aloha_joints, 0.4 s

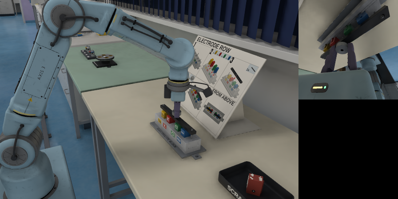R joints 12 21 -2 97 -19 73 173, 533 -116 99, 0 0 -100, -47 -88 0, 28. Torso joints 385. Base. Camera 153 -728 484, 38 82 -43, 91 -42 -1
[0.214, 0.374, -0.039, 1.688, -0.333, 1.272, 3.017, 0.39, 0.385, 0.000, 0.000, 0.000]

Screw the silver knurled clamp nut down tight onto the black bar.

[0.231, 0.376, -0.025, 1.688, -0.339, 1.270, 2.939, 0.53, 0.385, 0.000, 0.000, 0.000]
